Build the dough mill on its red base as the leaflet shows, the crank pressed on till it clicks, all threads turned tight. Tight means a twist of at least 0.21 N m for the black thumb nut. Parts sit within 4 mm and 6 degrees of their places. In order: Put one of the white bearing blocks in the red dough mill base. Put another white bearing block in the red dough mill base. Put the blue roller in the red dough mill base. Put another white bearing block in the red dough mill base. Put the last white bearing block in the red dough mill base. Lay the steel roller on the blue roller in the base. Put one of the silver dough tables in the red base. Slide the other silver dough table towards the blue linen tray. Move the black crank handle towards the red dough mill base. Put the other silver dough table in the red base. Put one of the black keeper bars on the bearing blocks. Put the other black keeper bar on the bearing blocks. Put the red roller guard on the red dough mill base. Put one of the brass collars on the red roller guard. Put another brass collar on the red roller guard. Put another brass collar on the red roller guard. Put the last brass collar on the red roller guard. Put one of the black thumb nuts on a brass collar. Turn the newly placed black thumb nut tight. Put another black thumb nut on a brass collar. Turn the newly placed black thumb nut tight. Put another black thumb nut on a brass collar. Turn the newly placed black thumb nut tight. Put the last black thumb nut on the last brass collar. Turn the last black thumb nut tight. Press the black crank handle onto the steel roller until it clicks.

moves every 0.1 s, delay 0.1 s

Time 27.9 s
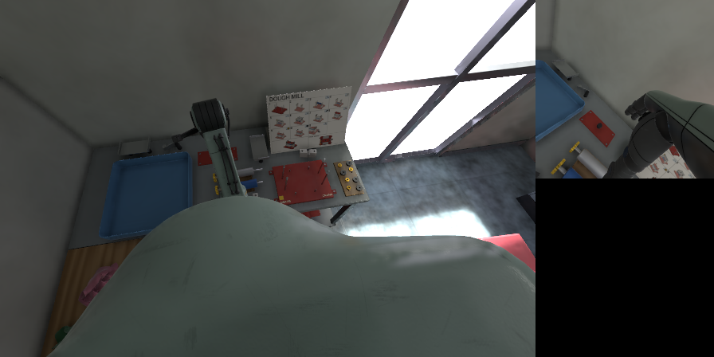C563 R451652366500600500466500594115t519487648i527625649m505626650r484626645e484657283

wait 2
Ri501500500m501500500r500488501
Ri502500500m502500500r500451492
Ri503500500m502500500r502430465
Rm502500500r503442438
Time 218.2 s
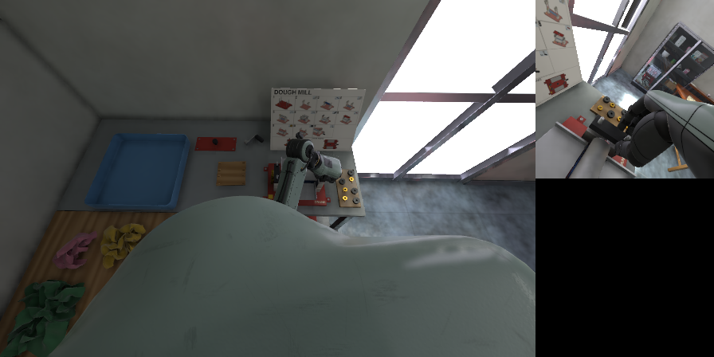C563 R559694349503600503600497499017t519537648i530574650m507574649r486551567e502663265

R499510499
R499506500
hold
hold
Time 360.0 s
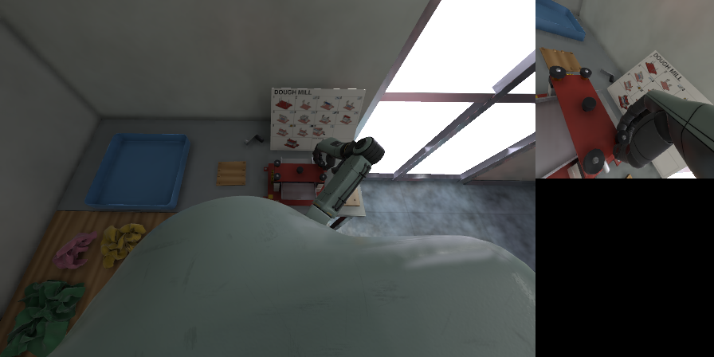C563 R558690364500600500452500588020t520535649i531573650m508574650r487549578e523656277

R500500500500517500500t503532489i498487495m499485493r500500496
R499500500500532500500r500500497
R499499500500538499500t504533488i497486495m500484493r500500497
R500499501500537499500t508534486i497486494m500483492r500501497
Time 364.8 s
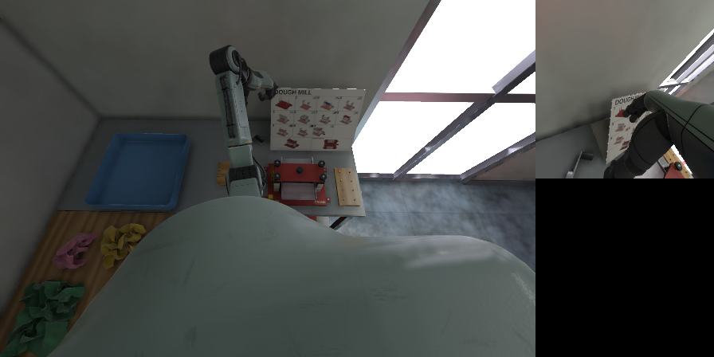C563 R487654416493599509581500558099t519497649i530615650m508615650r487549580e483638314

R487567509502497502500
R493569505502498501500
R497570502
R500568501
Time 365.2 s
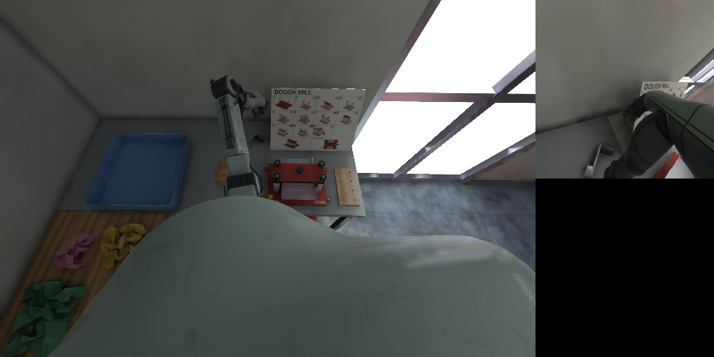C563 R481683420491599510578501562099t519497649i530615650m508615650r487549580e483642309

R501566499
R501555498501500500500
R501540498
R501523499
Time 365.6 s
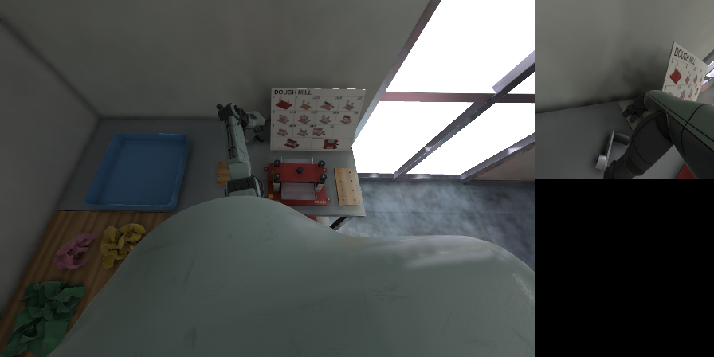C563 R481708420491599510578501562099t519497649i530615650m508615650r487549580e483642308

R502510499
hold
hold
hold
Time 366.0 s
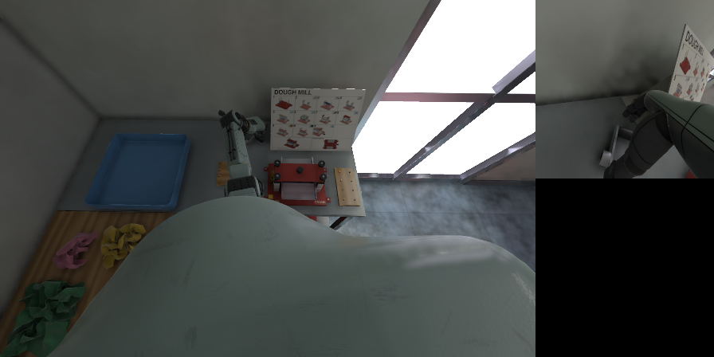C563 R482712420491599511578500562099t519497649i530615650m508615650r487549580e483642308

R500500500
hold
R500502498500498500500
R501506498500496500500
R500513499500497500500
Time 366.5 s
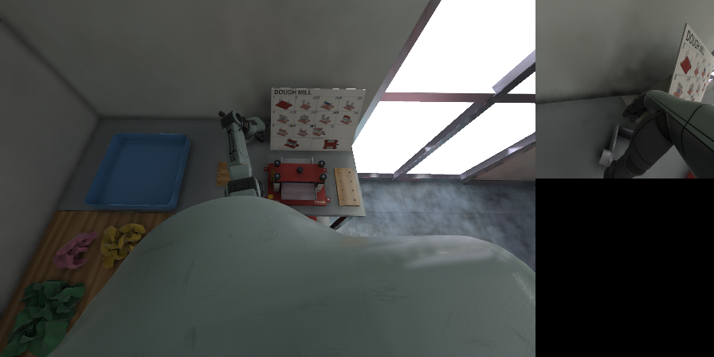C563 R482714419491599510576500564099t519497649i530615650m508615650r487549580e483643307

R499517501
R498517502
R498513502
R500507500
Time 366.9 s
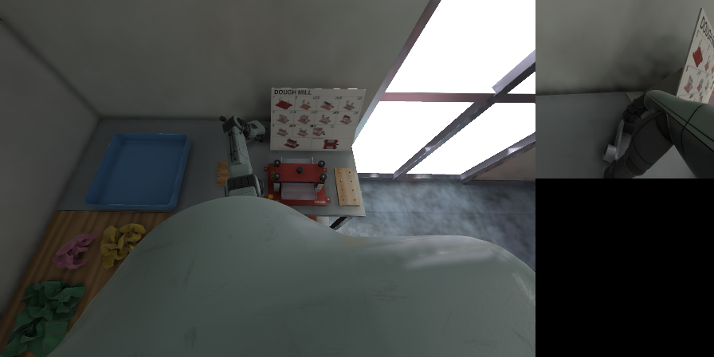C563 R481721420491599510576500565099t519497649i530615650m508615650r487549580e483641310

hold
hold
hold
Ri500499500m500498501
Rt500504500i500496500m500494501
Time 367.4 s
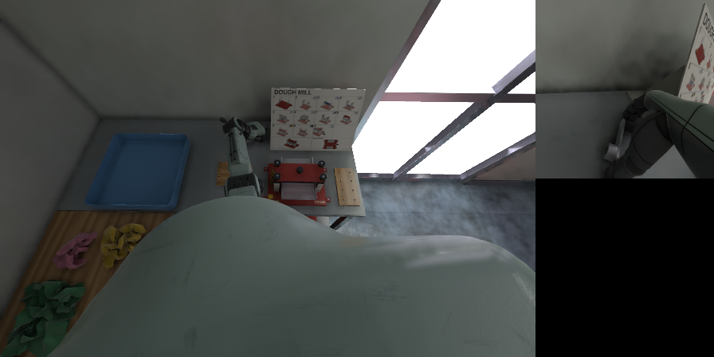C563 R481721420491599510576500565099t519497649i530615650m508614650r487549580e483641310

Rt500507500i500492500m500491500
R499501500t500510500i500490500m500489500
Rt500509500i500490500m499500500
Rt500505500i500499500m500496500r500500499
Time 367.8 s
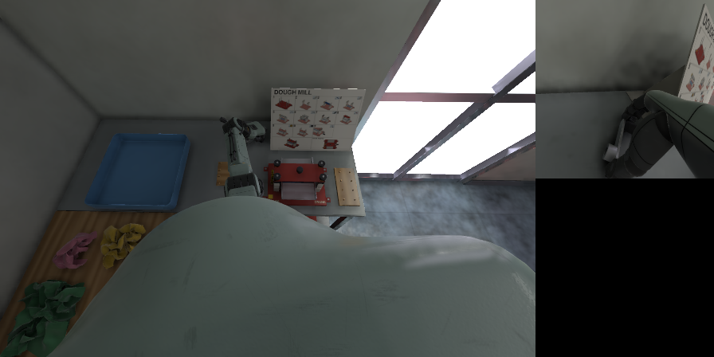C563 R481721420491599511576500565083t519504649i530605650m508608650r487549580e483641310

Rt501522500i500493501m500487499r500500497
Rt502538497i499484500m500479497r500500496
R500497500t502542495i499480499m499477496
R500486500t502543493i498479498m499475495r500500497
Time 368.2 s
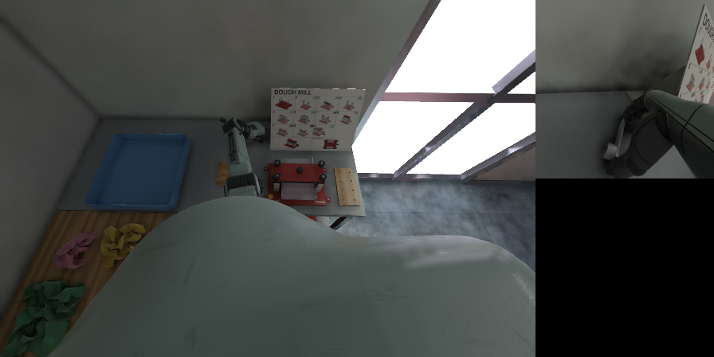C563 R481721420491599510576500565080t520507649i531605651m508607650r487549576e483641310

R501471500m499476496r500500497
R501456500r500500497
R501447500r500500497
R502440499r500501497
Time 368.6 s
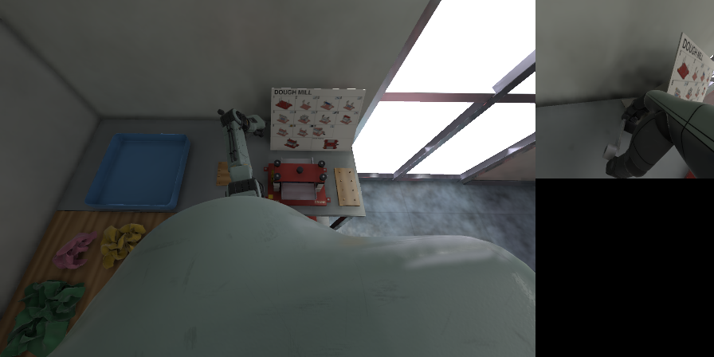C563 R481703420491599511576500565080t520507649i530604650m507606650r487549573e484644306

R504435499499499500500
R507432498499498500500r500501497
R509431496
R512432493499498500500
